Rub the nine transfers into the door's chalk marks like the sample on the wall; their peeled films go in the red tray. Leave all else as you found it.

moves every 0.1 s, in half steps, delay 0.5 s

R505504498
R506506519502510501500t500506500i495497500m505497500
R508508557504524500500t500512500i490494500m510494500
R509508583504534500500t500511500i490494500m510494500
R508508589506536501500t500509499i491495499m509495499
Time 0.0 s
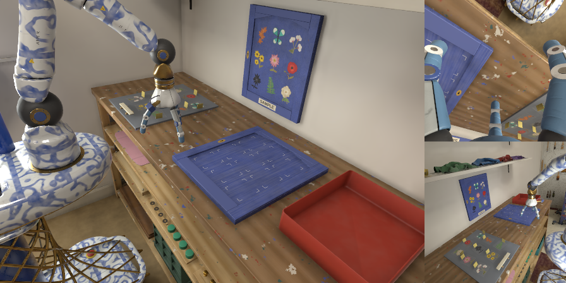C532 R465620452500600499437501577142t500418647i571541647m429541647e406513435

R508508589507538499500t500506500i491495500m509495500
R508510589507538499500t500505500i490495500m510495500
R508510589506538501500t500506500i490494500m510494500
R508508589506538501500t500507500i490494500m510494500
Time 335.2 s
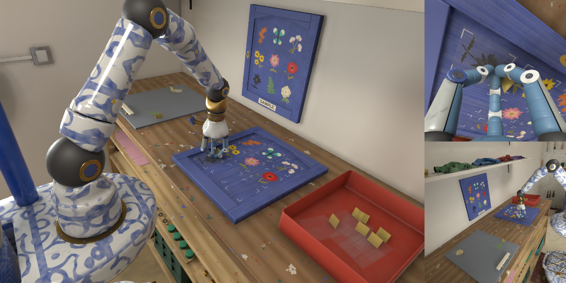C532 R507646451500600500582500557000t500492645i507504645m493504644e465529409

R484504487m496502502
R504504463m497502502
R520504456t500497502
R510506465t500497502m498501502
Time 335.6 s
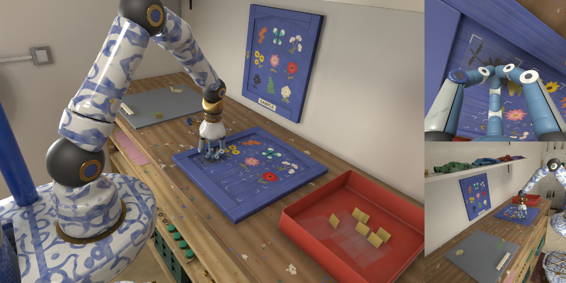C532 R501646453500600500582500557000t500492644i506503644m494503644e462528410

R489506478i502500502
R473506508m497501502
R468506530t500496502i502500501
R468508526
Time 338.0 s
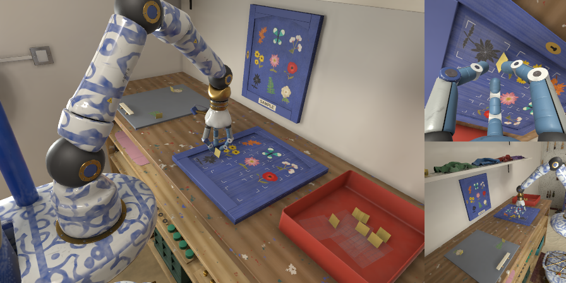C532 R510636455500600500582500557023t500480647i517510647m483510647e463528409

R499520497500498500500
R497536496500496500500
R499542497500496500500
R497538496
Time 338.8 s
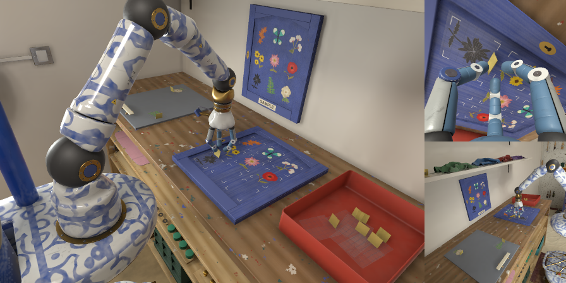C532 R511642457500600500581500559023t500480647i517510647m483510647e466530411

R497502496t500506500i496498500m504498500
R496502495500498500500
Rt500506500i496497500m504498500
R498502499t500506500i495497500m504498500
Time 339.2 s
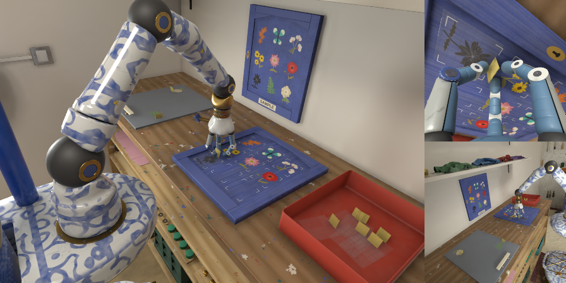C532 R510644456500600500581500559023t500480647i517510647m483510647e466531412

Rt500506500m504498500
Rt500506500i495497500m504497500
Rt500506500i495497500m505497500
Rt500502499i499499499m501499499
Rt500505497i496497497m504497497
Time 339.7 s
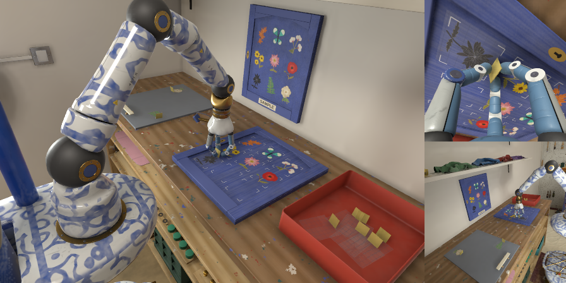C532 R510644456500600500580500560014t500486647i513507647m487508647e466531411

Rt500507495i494495495m506495495
R501502498501500498500t500508495i491494494m508494494
R502500496508500489500t500514492i485489489m514489490
R503500495515502481500t500520487i479485482m521485483
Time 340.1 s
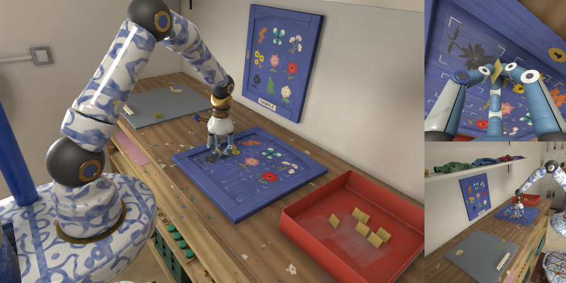C532 R510644456500600500580500560004t500492648i509506648m491506647e466531411

R498500495519502474500i478485482m522486483
R496500495521500470500m521486483
R494500494522500469500
R492500493521500470500
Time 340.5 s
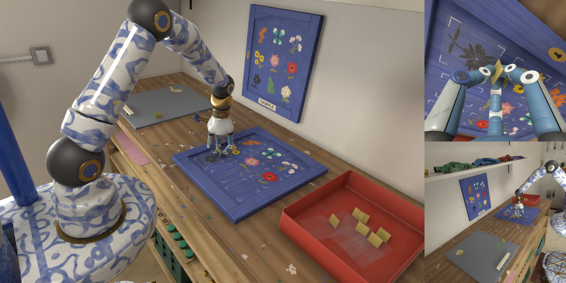C532 R510644455501600501580499560000t500493646i506506645m493506645e465530410

R490500492521500470500
R490500492523500471500
R489500492523500471500
R490500492521500470500
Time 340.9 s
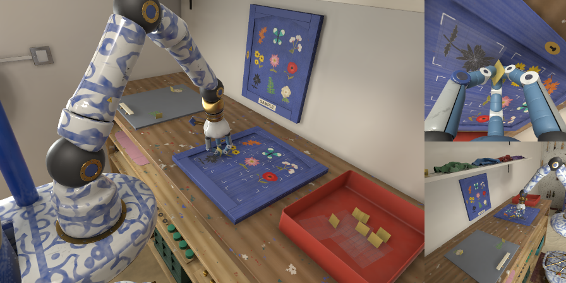C532 R510644455520597514578475557000t500494645i505506645m494506644e458524407

R490500492522500469500
R493500492521500470500
R497502494513500480500
hold
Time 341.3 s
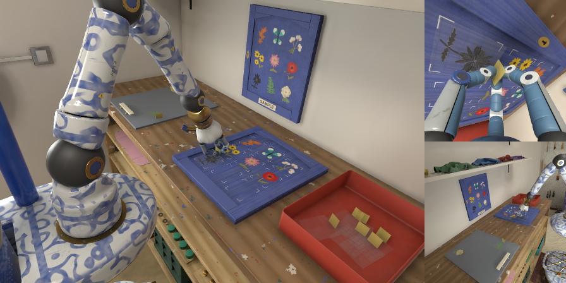C532 R509643454539587529571452552000t500494645i505506645m495506644e448522408

hold
hold
hold
hold
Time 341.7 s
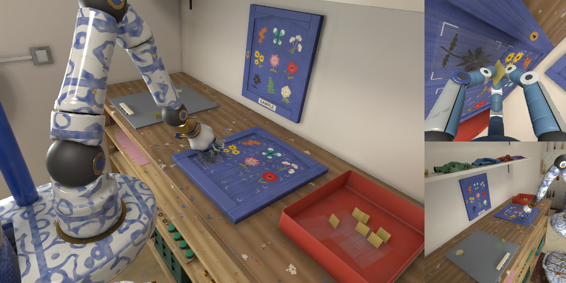C532 R507641453555573541559432543000t500494645i505506645m495506644e441524414

Rt500516490i481485484m518486485
Rt500506496i491491493m509491493
Rt500495501i503498500m497498501
Rt500491502i507501502m493501502
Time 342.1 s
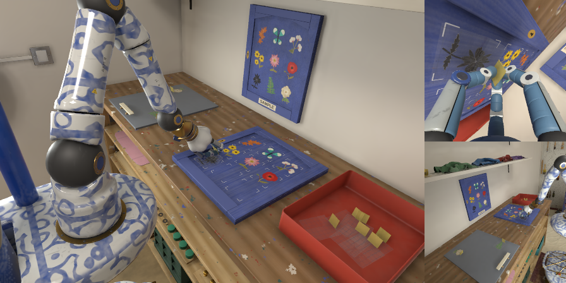C532 R507641453556572542558430542000t500495645i505506645m495507644e441524414

Rt500491502i507501501
Rt500492502i506500501m494500501
Rt500493502i504499501
Rt500494502i503498500m497499500
Rm499499500
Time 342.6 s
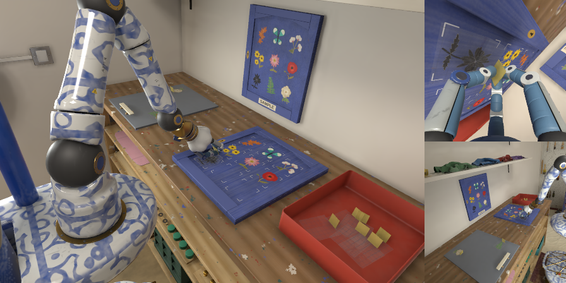C532 R507641453556571542558430542002t500492645i507507645m493507645e441524414

hold
Rt500497501i499497499m502499499
Rt500503499i492495496m508496496
Rt500508497i486491493m513493493
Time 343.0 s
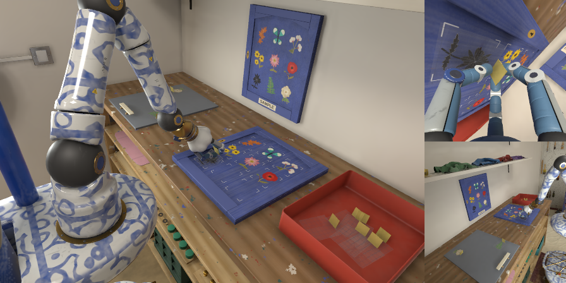C532 R507641453556571542557430542015t500486646i513509647m486508647e441524414

R503502499t500506497i489493494m510494494
R506500497t500494500i503500499m497501499
R507498492496500503500t500482503i516508503m485508503
R506496485493498508500t500481503i519510503m481510504
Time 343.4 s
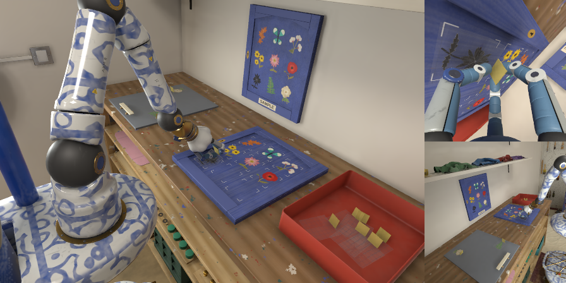C532 R507641453556571542558430542014t500486646i513508647m486508646e441524414

R503496481492492511500t500485502i515509502
R501496482491484513500t500494501i508504501m492504501
R501496485488480514500t500498500
R501496485487478516500
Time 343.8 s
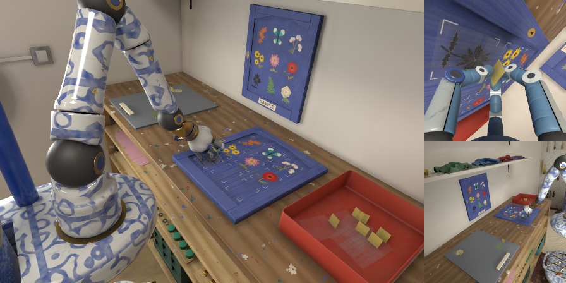C532 R508641452556572541558431543013t500484645i511507644m488507644e441524413

R501498487487478516500
R499498490489480512500
R497498494490480510500
R497502494488480509500
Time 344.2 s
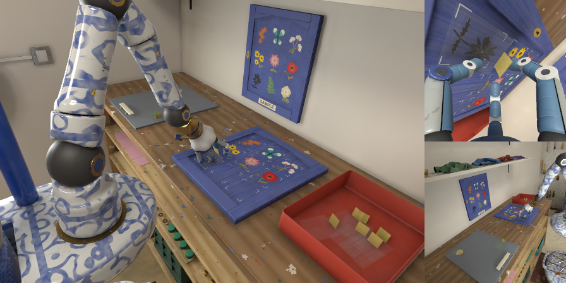C532 R508640448545580540559439553044t500470647i526515647m474515647e447520404

R501500494489480508500
R500500496489480508500
R499504497493476512500e574524415
R496506500497472519500
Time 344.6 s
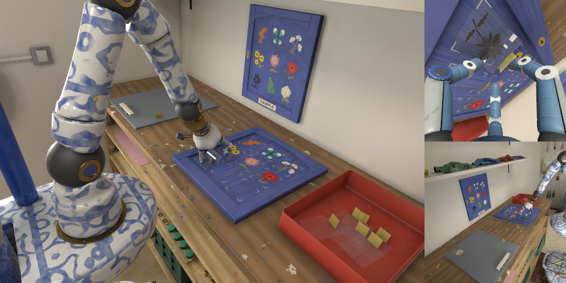C532 R507639446532587538555450567044t500470646i526515647m474515647e456517392

R497504501500478516500
R499502502502490508500
hold
hold
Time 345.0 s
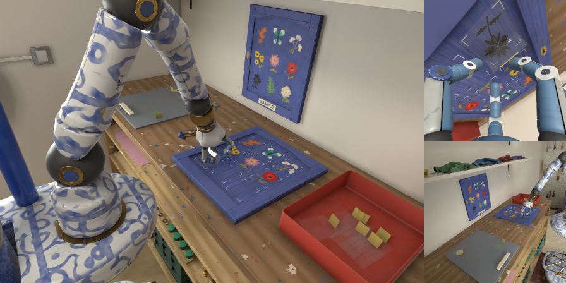C532 R507638444521591535547459578044t500470646i526515647m474515647e470520376

hold
hold
hold
R499504502
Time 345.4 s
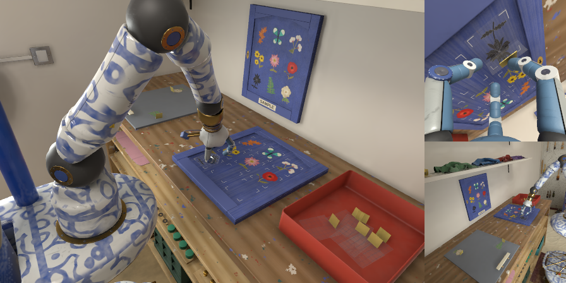C532 R506639444511593536542463583044t500470646i526515647m474515647e478525368

hold
hold
R498506499500488509500
R496508500499476518500
R500508500503472524500
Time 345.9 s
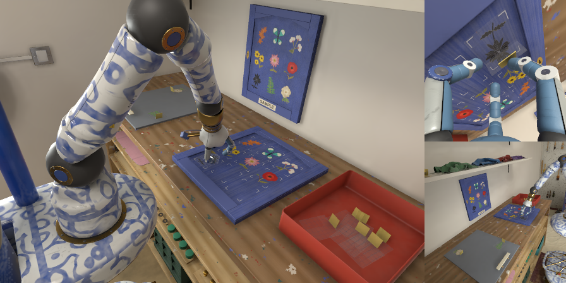C532 R506639444511593536542463583044t500470646i526515647m474515647e479525368

R498508504503474527500
R498510504504476530500
R498510504503474529500
R496510507503476524500
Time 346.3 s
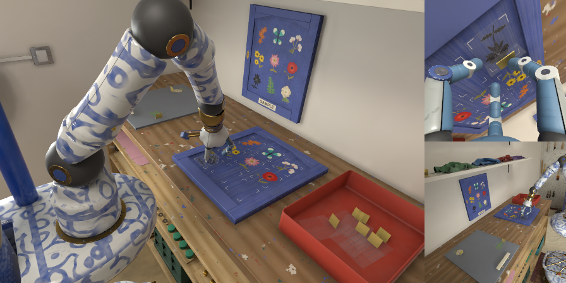C532 R506640444502593536538466586044t500470646i526515647m474515647e485530362

R496508511502478522500
R495508513500480521500
R494508515498480517500
R491506516491478500500
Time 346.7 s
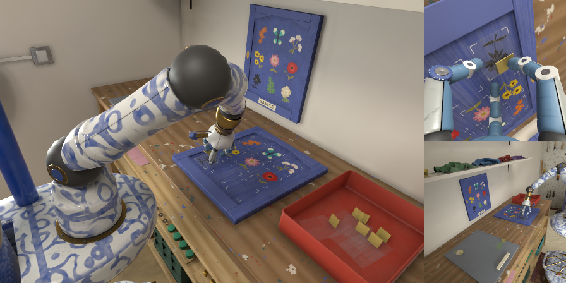C532 R504641445476590536528470591044t500470646i526515647m474515647e499547353

R490504518485476485500
R492504511484480475500
R494508506486486472500
R496508503487490470500
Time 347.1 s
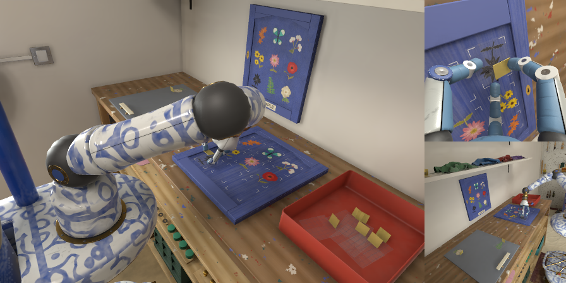C532 R503642447457585530516474595044t500470646i526515647m474515647e506558356

R496508503486492472500e471454537
R496508503486492472500e470458538
R495508502487494470500e466456541
R495508502487494470500
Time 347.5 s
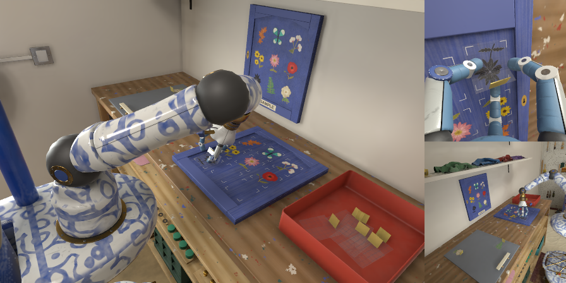C532 R502643449468593517500482598044t500470646i526515647m474515647e504552366

R495508502488494473500
R496506503492496482500
hold
hold
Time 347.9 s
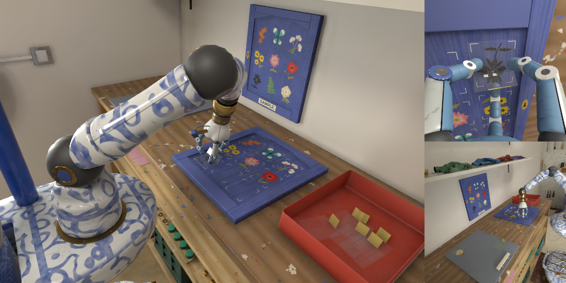C532 R502644449487599506492493599044t500470646i526515647m474515647e498544375

hold
hold
hold
R500504500500504500500t500505500i495497500m504498500
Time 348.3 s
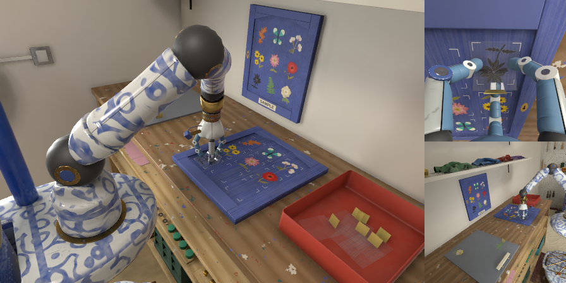C532 R502645449501600500489500599044t500470646i526515647m474515647e494539381

R499506502500506500500
R500506504500506500500i495497500m504497500
R504504505500506500500t500505500i495497500m504497500
R504502505500506500500i495497500m504498500
R504502505500506500500t500504500i495497500m504498500
R504502505500506500500t500505500i495497500m505498500
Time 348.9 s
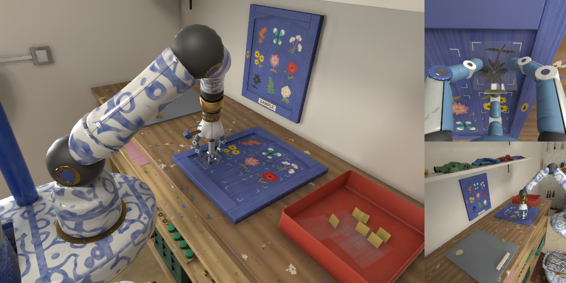C532 R502645449501600500490500600040t500472646i524514647m475514647e494539382

R507502504500506500500i495497500m505498500
R507502504500506500500t500505500i495497500m505497500
R505502503500506500500t500505500i495497500m505497500
R505502503t500505500i495497500m505497500
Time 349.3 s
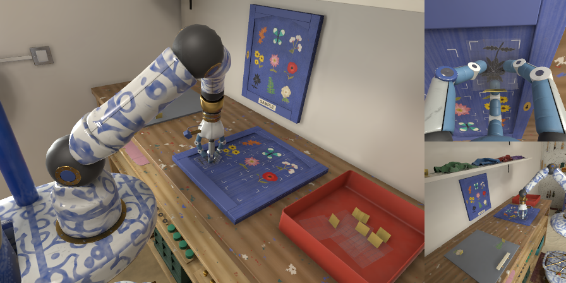C532 R502645450501600500495500600027t500478646i518510647m480511647e494540382

R505504503500502500500t500505500i495497500m505497500
Rt500505500i494498499m505497499
R504504502t500505500i493498499m505497500
Rt500505500i495498499m505497500
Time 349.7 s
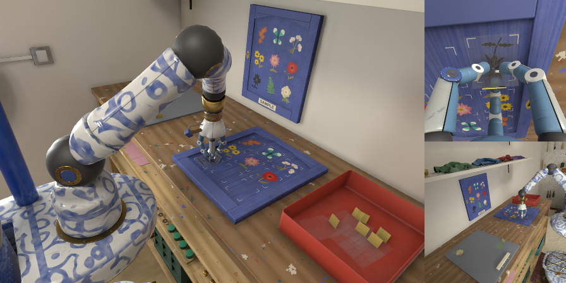C532 R503645451500600500499500600016t500483646i513507647m485509647e494540383

Rt500501500i498500499m501499499
R498502499t500507496i489495493m511493493
Rt500515491i480489485m520488485
Rt500520487i474486479m527484479
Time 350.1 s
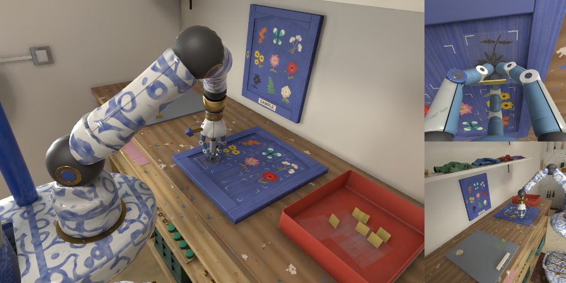C532 R504645452500600500500500600003t500490647i507503647m490506647e494541383

Rt500518488m526485479
Rm525486480
Rt500517489
hold
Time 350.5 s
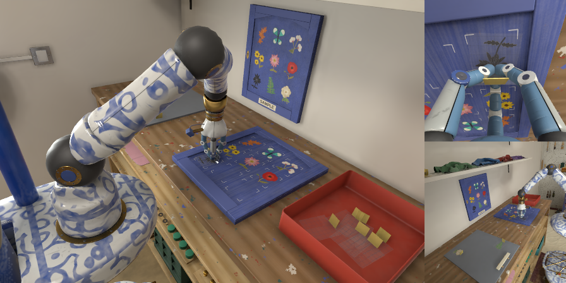C532 R504645452500600500500500600000t500492646i506503646m491505647e494541383

hold
R498504499500494500500
R497504501500490500500i474487479
R496502500500488500500m526487480
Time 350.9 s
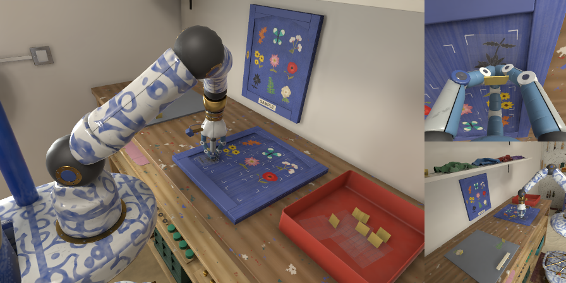C532 R504645452500600500500500600000t500494645i505502646m492504646e494540383

R497502501499488502500
R499506502493490508500
R502508505488496514500t500516490
R503510506480500521500
R503510506475500525500m526488480
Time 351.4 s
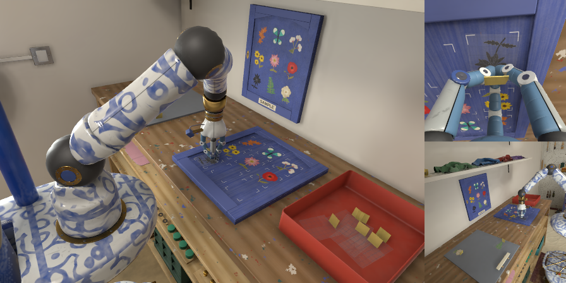C532 R504645452500600500495500600000t500494645i505502646m492504646e494541383

R506510506473500529500
R506512506476500528500
R503512504483500518500
Ri475487480
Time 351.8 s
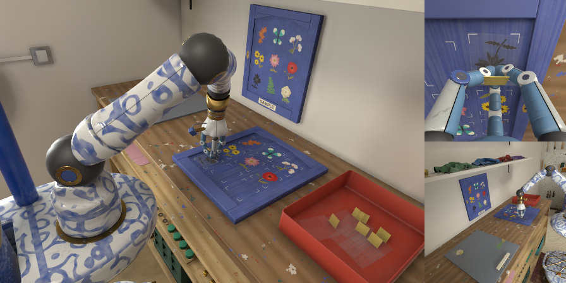C532 R504646452491599492490507599000t500494645i505502646m492504646e498546386

Rt500517489m523486481
hold
hold
hold
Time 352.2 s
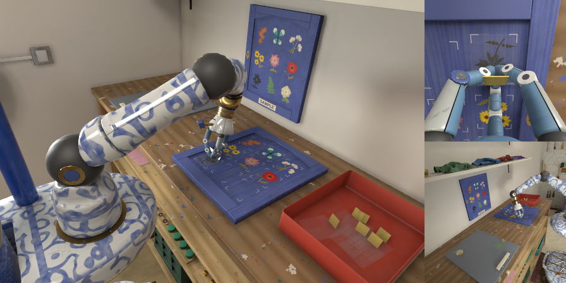C532 R504646453474594477488520597000t500493645i506502646m493504646e502557394

hold
hold
hold
R500508500500498500500e502504496
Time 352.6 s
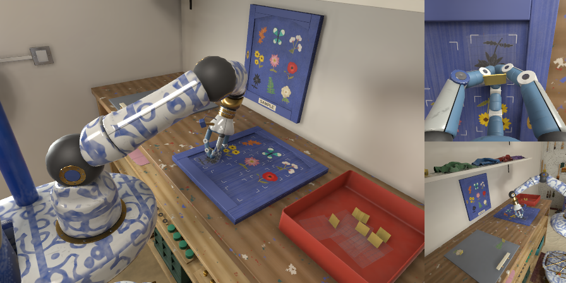C532 R504646453474594476488521597000t500494645i506501646m494504645e502557395

R498508499500490500500
R498508499500482500500
R498508499498478499500
R498508499498478499500
R499508497500480500500
R499508497500482500500
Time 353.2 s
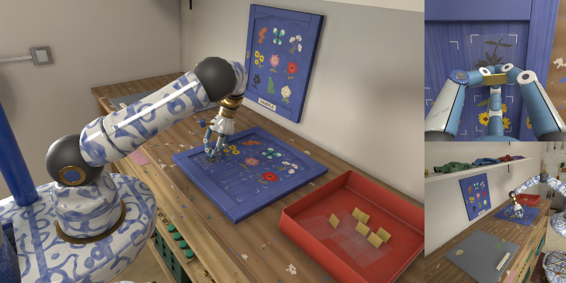C532 R504646453475594476484521596000t500494644i506501646m494504645e502558395

hold
hold
R499502497500498500500
R497496496
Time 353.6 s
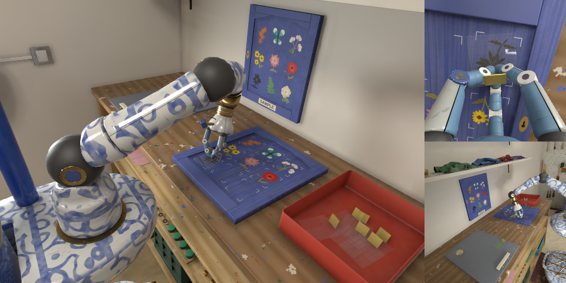C532 R504646453478594472471521593000t500494644i506501646m494504645e501558396

R496490498501500498500m524485481
R496484498505504496500
R496484495510510490500
R493482492518516485500
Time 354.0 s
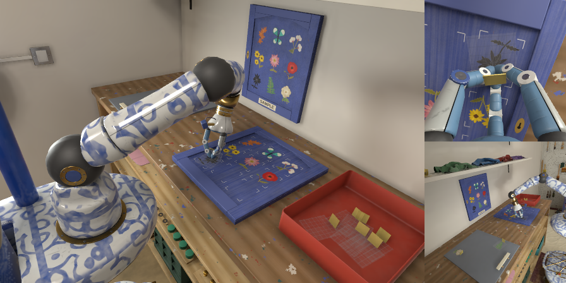C532 R504646452480594471467521592000t500494644i506502646m493505645e501558397

R491484491522520480500
R490484490525520479500e473438442
R491486491525520479500
R491486491522518480500
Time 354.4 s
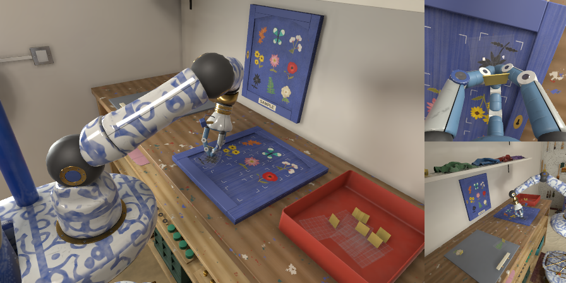C532 R504643452483595475470519593000t500493645i506501646m493504645e500553393

R494492494514512487500
hold
hold
hold
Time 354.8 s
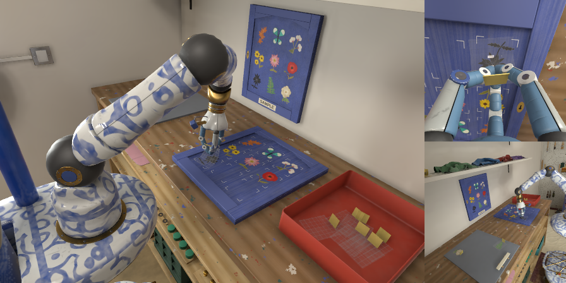C532 R502639451495600494485506599000t500493645i506501646m493504645e495541383

hold
hold
R496494495
R490486490
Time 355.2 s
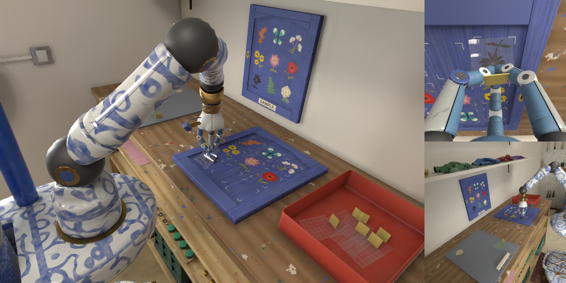C532 R502638450501600500491500600000t500493645i506501646m493504645e491537380

R487484486
R485486485
R483486486
R483480486
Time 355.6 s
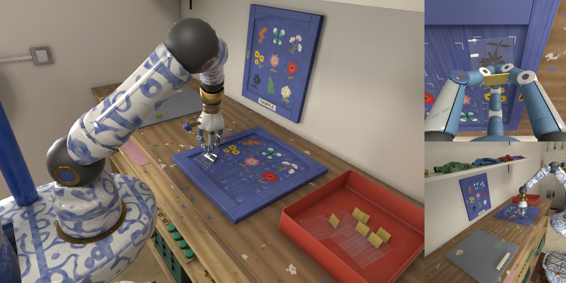C532 R501638450500600500491500600000t500493645i506501646m493504645e491536379

R486456488500506500500
R493430487500510500500e461466467
R513420475500512500500
R536430458499510502500
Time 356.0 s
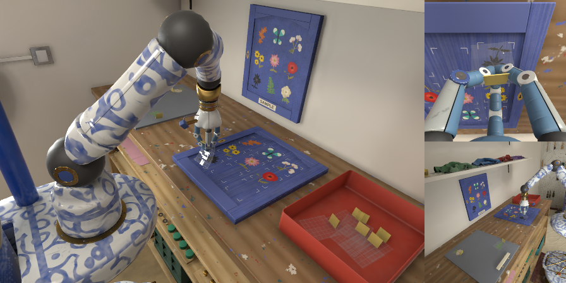C532 R498634447501600500491500600000t500493645i506501646m493504645e487532376

R559458441499506502500
R574486431
R582502424i475487481
R584504425m524485480e511514451
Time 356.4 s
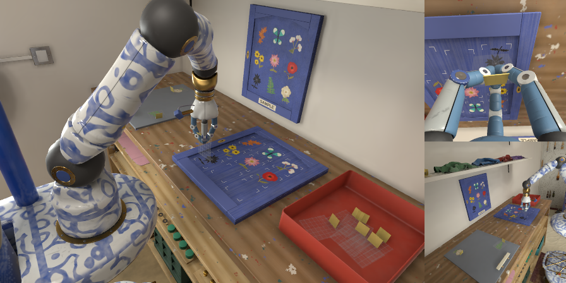C532 R497621443501600501496500600000t500493645i506501646m493504645e480526370

R582504426e513516452
R582504426e511516458
R582504426e509516462
R580504425e513520464
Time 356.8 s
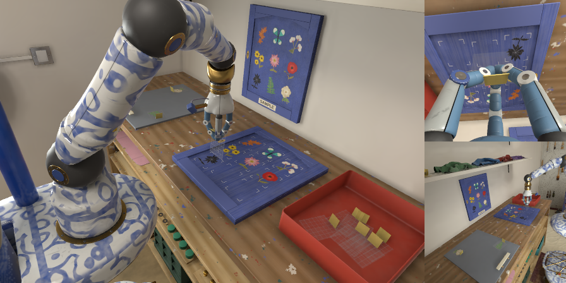C532 R511615430500600500499500600000t500493645i506501646m493504645e479526360

R580504425e514522467
R580504425499502497500e515524469
R582504426
R582502426
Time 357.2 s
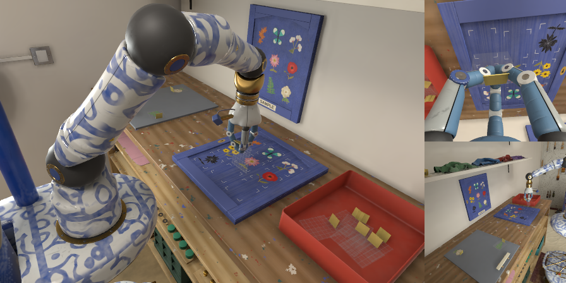C532 R528615414499600500499500600000t500493645i506501646m493504645e482530351

R582502424
R580504425
R580504425
R579506427e532544492
